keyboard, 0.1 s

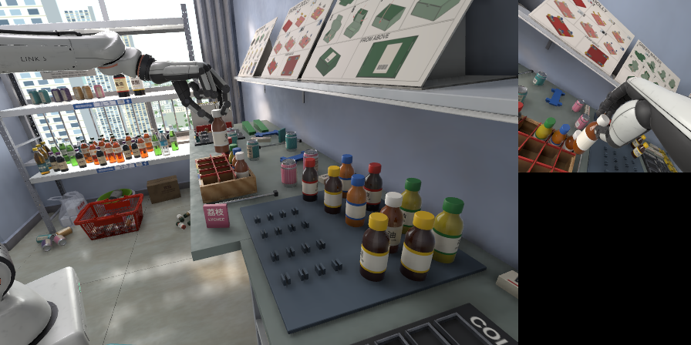R -134 111 738, 44 89 10, 88 -45 18, 20, tips 22 42 176, 34 82 178, 9 85 178, -15 61 79, -31 59 72. Base. Camera 1219, -3 39 92, 100 8 0

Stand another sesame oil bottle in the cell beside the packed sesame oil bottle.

> f8 w1 x15
